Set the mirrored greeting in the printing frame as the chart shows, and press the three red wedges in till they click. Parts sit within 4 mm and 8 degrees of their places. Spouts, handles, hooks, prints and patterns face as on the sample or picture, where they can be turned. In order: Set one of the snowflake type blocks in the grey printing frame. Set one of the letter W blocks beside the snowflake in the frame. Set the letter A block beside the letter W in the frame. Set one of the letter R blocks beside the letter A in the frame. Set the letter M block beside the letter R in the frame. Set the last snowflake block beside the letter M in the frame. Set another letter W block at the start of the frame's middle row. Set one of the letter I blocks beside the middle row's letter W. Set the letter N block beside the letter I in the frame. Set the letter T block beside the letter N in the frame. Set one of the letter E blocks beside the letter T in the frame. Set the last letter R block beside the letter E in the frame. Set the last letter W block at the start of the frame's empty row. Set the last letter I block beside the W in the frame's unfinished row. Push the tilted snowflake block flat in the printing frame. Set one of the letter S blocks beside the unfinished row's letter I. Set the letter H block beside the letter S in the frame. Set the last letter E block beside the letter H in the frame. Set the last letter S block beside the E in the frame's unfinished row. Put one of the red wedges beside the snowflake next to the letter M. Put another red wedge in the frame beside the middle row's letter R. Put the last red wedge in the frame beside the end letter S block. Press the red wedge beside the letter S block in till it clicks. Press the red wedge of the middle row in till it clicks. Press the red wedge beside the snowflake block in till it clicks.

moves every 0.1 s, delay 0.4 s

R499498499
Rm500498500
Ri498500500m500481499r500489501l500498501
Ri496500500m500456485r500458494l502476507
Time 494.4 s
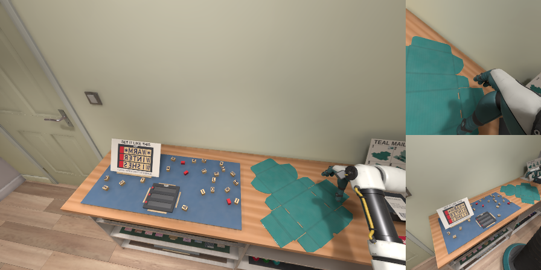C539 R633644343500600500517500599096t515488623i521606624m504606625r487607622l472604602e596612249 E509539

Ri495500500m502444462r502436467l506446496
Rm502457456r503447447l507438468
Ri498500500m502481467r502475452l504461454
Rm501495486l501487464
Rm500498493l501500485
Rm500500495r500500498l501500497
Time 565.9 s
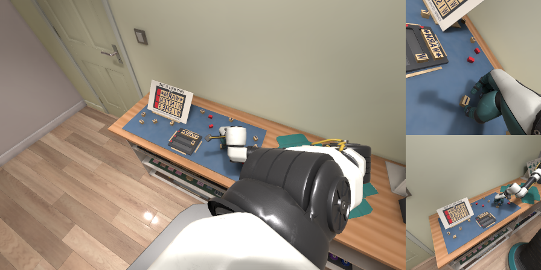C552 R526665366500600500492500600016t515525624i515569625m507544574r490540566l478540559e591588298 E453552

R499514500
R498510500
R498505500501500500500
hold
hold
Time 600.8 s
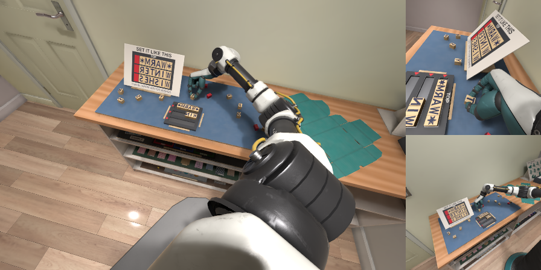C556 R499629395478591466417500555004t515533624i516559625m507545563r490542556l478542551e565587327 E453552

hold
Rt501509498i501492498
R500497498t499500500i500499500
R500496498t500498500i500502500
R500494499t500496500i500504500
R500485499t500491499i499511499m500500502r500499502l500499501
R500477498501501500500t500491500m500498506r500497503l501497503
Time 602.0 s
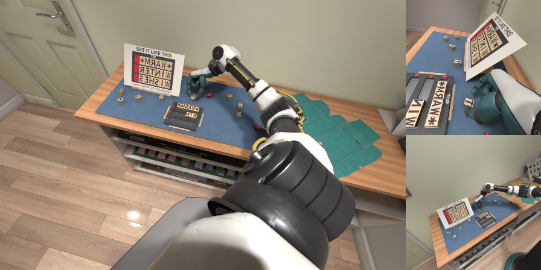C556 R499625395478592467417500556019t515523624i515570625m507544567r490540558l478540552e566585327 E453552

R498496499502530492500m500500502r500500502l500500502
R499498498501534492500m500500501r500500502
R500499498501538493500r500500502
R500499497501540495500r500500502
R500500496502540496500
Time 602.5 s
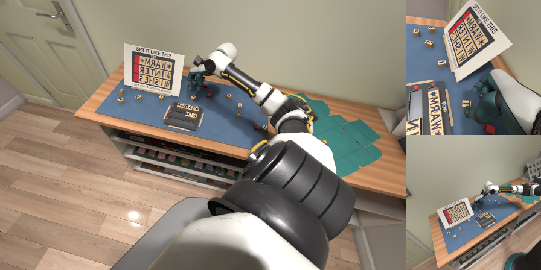C556 R498622396483596479445509583019t515523624i515571625m506543573r490540563l479539558e572583324 E453552

R501501495503539498500
R501503494504538498500
R501503494505534499500
R500503494505527499500
R501502495505520500500
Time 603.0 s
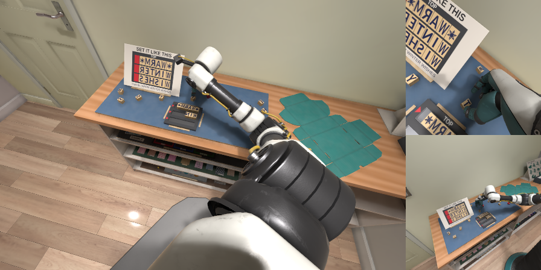C556 R498623396481598492507509599019t515523624i515571625m506543574r490540566l479539559e560599319 E453552

R501502496504513500500
R501500497503507500500
hold
hold
R499498499
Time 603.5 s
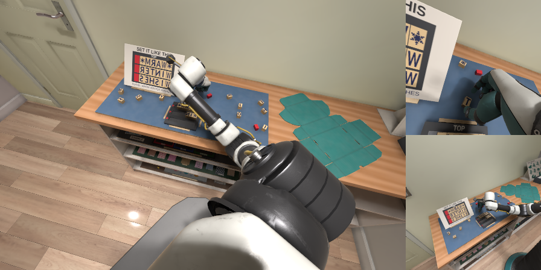C556 R499625394482598510554501584019t515523624i515571625m506543574r490540566l479539559e541613312 E453552

hold
R500502499500499500500
R500509500500497500500
R500513500
R500512499500498500500
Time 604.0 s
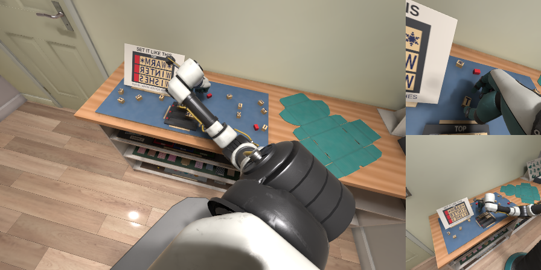C556 R499625394483598512556500583019t515523624i515571625m506543574r490540566l479539559e540614311 E453552

R500508498
hold
hold
hold
hold
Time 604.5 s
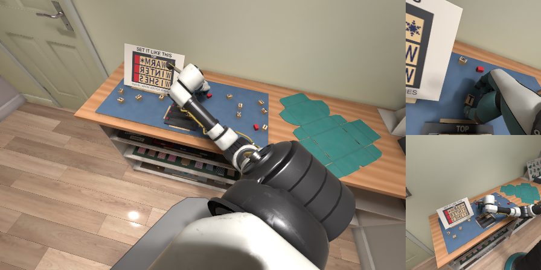C556 R499631394482598511553500585019t515523624i515571625m506543574r490540566l479539559e541615309 E453552

R500498499t500505500i500496500
R500499499
Ri500496500
Rt500504500i500496500
Rt500504500i500496500
Rt500504500i500496500
R500496499t500499500i499500500
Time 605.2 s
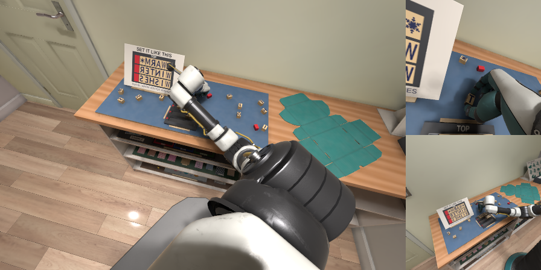C556 R499631394482598511553500585013t515528624i515568625m506543574r490540566l479539559e541615309 E453552

R500493499t501505498i501494498m500500499r500500499l500500499
R500487499t501512496i502488496m500500497r500500497l501500497
R499482497t502517495i503484495
R495478487500496500500t501516495m500500497r500500497
R490478474500491500500m500500497r500500497l501500497
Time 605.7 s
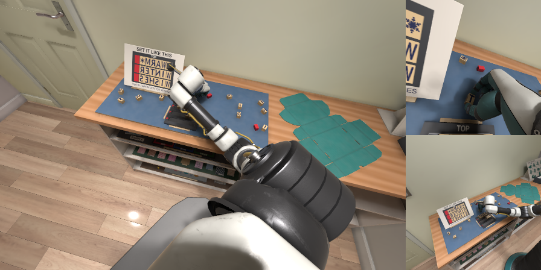C556 R499631394482598511553500585011t515529625i515566626m506543574r490540566l479539559e541615309 E453552

R485485460500486499500m500500497
R482494452500484499500m500500497r500500497
R483502454499485500500m500500497r500500497l500500498
R486504462499487500500
R489504473500490500500m500500497r500501498l500501498
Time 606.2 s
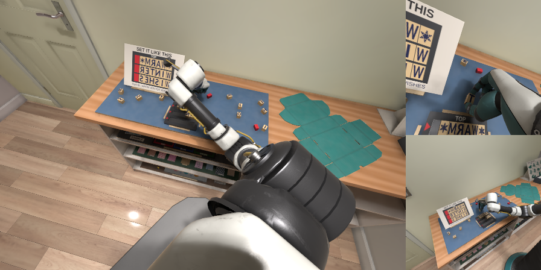C556 R497622388481598510546500589007t515531624i516564625m506543569r490540562l479539555e542614310 E453552

R492502481500493500500
R496501489
Rm500501498r499501499l500501499
hold
hold
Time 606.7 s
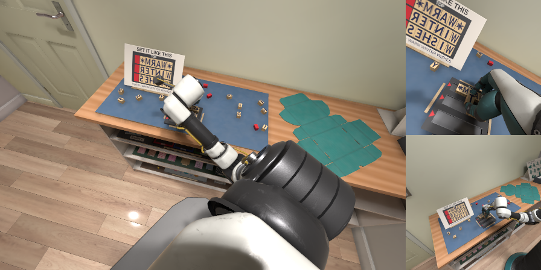C556 R489624370480598506526500597007t515531624i516564625m506543565r491540558l479540553e540621297 E453552

R499505498m500501499r500501499l500501499
R499510497
R499511497
R500507498t502514495r500502499
R500505499
R500504499
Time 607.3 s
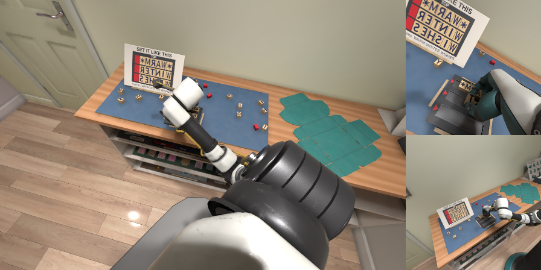C556 R489625368480598505524500597008t515531624i516564625m506545563r490541557l478541551e540623293 E453552

R502503498
R503502498
hold
hold
hold
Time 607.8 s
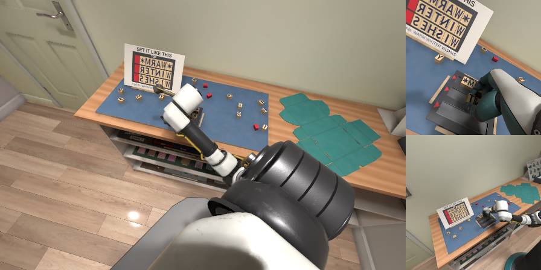C556 R489629368480598505524500597008t516532623i516564625m506545562r490543556l478542551e541624292 E453552

R500497498t501507498i501492498
R500496498t499500500i500499500
Rt500498500i500502500
R499497498t500498500
R499498498
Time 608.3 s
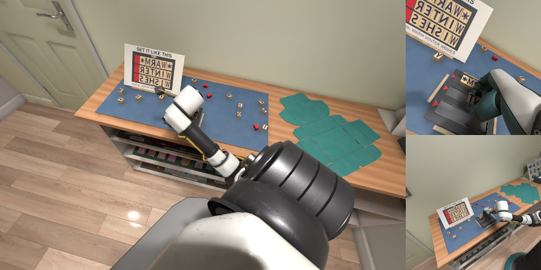C556 R489630367480598505524500597008t516532623i516564625m506545562r490543556l478542551e542624291 E453552

hold
hold
hold
hold
R500492499
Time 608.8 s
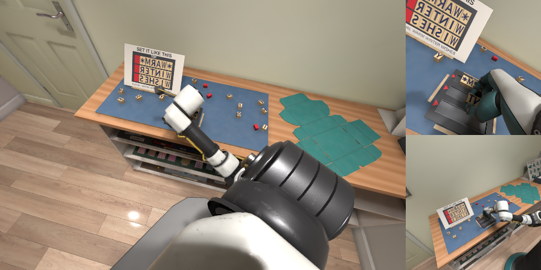C556 R489630367480598505524500597012t516529623i516567625m506545562r490543556l478542551e542624291 E453552

R500485500500498500500
R497479507500490500500
R493479515500481498500
R491484524500471497500
R491492528500464497500
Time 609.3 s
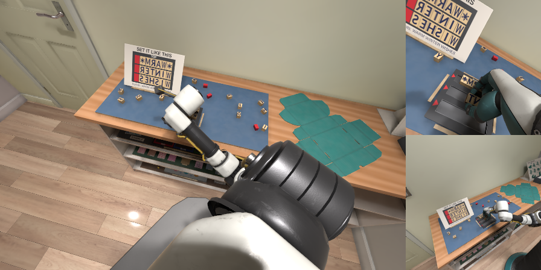C556 R489628367480598505524500597012t516529623i516567625m506545562r490543556l478542551e542623293 E453552

R495497529500461497500
R498498528501461497500
R503497526501463497500
R507497524502464498500
R512498521502466499500
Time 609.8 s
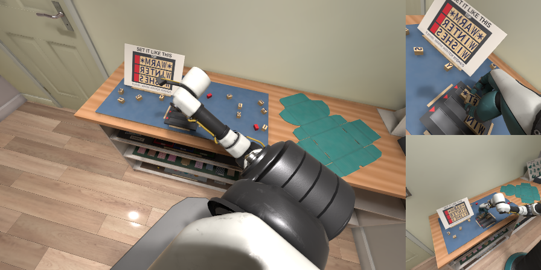C556 R486622377484599497481500598012t516529623i516567625m506545562r490543556l478542551e558608311 E453552

R516498518502468499500
R521498515503471499500
R524498513503473499500
R527498511502474499500
R530498509502475499500
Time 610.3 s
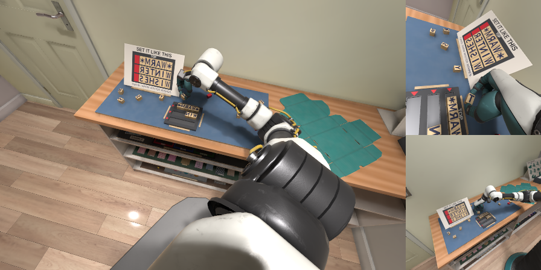C556 R490622389493599491428501569012t516529623i516567625m506545562r490543556l478542551e568590323 E453552

R535498508503475499500
R539498507503475500500
R544497506502475500500
R548497505502475500500
R551499504503476500500
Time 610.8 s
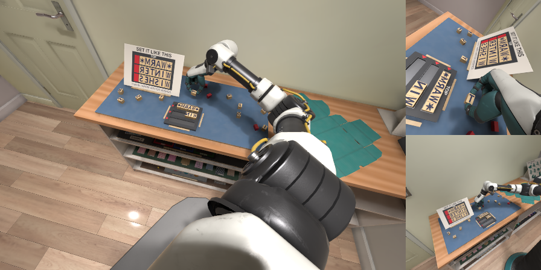C556 R503622395499600493405501531012t516529623i516567625m506545562r490543556l478542551e572579327 E453552

R553500504503477500500
R548503503502481500500
R541505501501486500500
R530506499501490500500
R521504499501494500500
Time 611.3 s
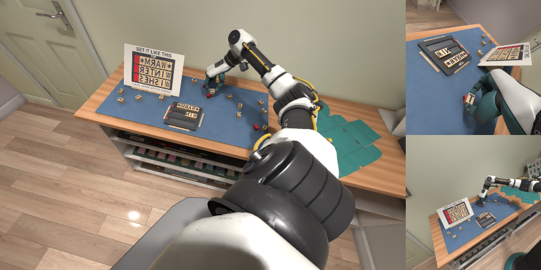C556 R524622399500600497400500493012t516529623i516567625m506545562r490543556l478542551e572573329 E453552

R511501498501497499500
hold
hold
R500498497500500500500
hold
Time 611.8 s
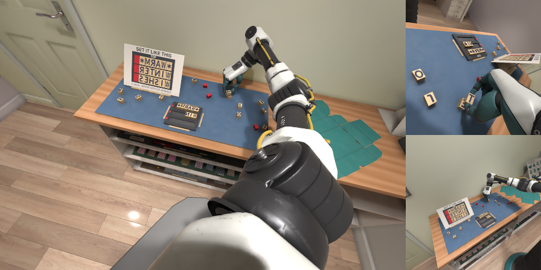C556 R542625401499600500404499471012t516529623i516567625m506545562r490543556l478542551e567573332 E453552

hold
hold
Rt499502501i499497500m500498512r500497510l501497509
hold
Ri499496500
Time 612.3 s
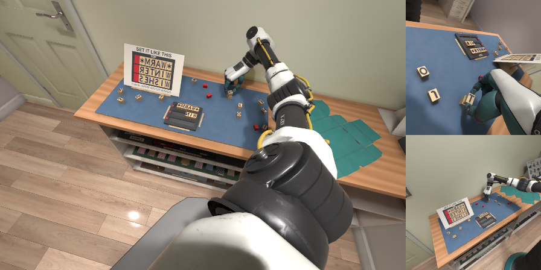C556 R543625401500600500405500470012t516529623i516567625m506545562r490543556l478542551e567573332 E453552

Rt500502499i500497499
Rt501509497i501491497m500501498r500500499l500501499
Rt502515495i503486495m500500497r500500497l500500497
R500496498t502516495i503485495m500500497l501500497
R500494498m500500497r500500497l501500497
R492491498500503499500m500500497r500500497
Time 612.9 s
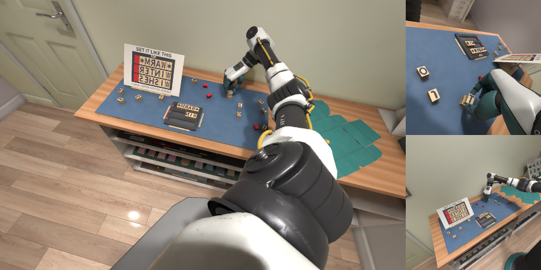C556 R543625401500600500405500470010t515530625i515565625m506543574r490540565l479539559e567573332 E453552

R477487499501509499500m500500497l500500498
R463488500501517498500m500500497r500500497l500500498
R453491500500523499500
R449496500499526499500m500500497r500501497l500501498
R452498500498526499500
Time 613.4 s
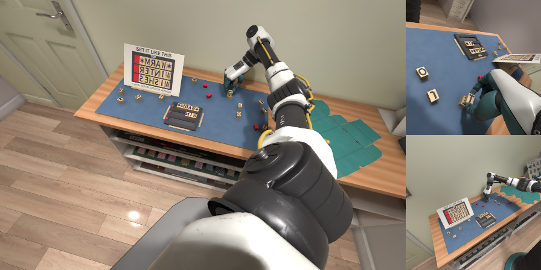C556 R541623401501600500404500472008t515531624i516564625m506544569r490540561l479539555e569572331 E453552

R456498498498526500500m500500497l500501498
R460498496499527501500
R464498493499527501500m500501498r499501499l500501499
R467498491499526501500
R470498489498526501500
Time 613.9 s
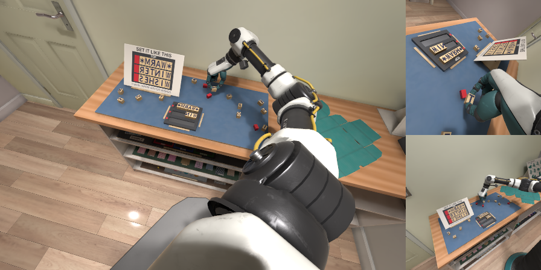C556 R519621402503600497401504511008t515531624i516564625m507544565r490541558l479540553e571576329 E453552

R473498488498526501500m500501500r500501499l500501499
R476498485498528502500
R479498482498528502500
R482498479498529503500
R484499475498531503500
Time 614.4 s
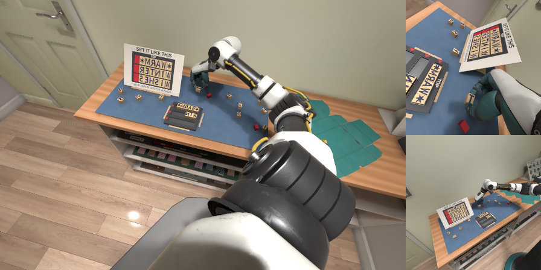C556 R504621399501600494413504549008t515531624i516564625m507544563r490542557l478541551e570581326 E453552

R486499470499534503500
R488499465499537504500
R492500463500537505500t503516495i501486496r500501500
R495502463500535505500
R498503466500531504500
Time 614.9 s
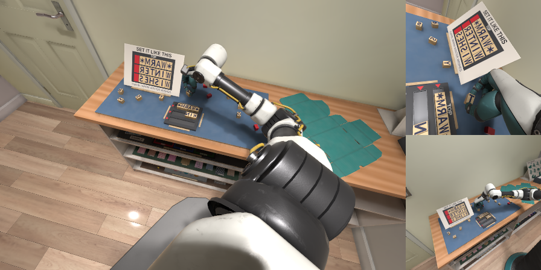C556 R492621389492599492451503587009t515531624i516564625m506545563r490542556l478542551e566596319 E453552

R499503471501526503500
R500503477501520502500t501514495i503484495
R500502484501513501500
R500501490500508500500
R500500495
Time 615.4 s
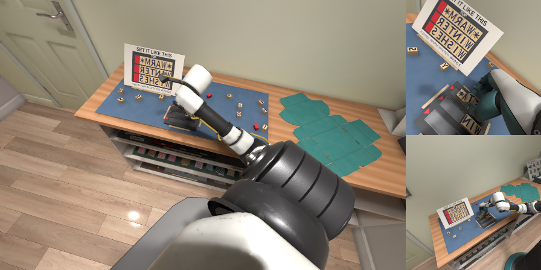C556 R489622373481598500507501600008t517532624i515565625m507545563r490543556l478542551e548618302 E453552

hold
hold
hold
hold
hold
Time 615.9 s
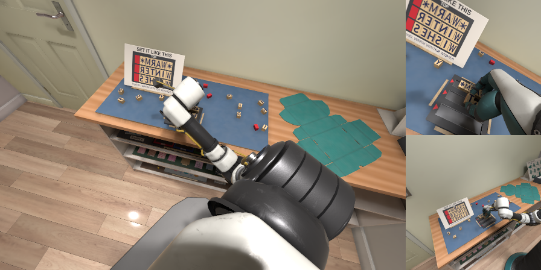C556 R489623367480598505524500597008t517532623i516565625m507545563r490543556l478542551e540622295 E453552

R499498499
R499499500
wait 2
Rt500514496
hold
R500499498
R499505498
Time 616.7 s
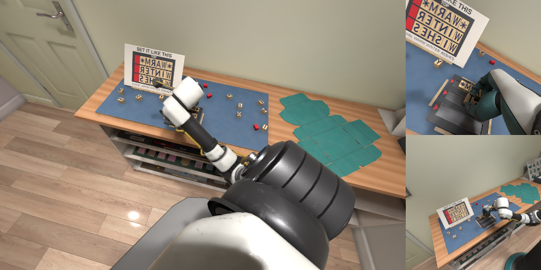C556 R489623368480598505524500597008t517532623i516565625m507545563r490543556l478542551e540622295 E453552

R499512498
R500512498
R500508498
R500504499501500501500
R500504499
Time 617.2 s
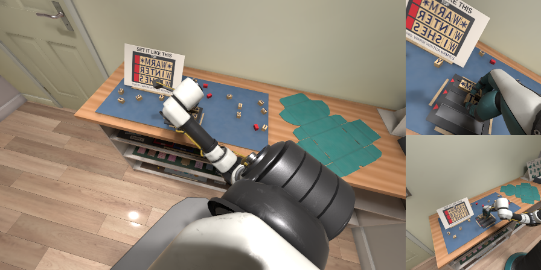C556 R489626368480598504524500597008t516532624i516565625m507545563r490543556l478542551e540623294 E453552

R502503498
R503502498
hold
hold
hold
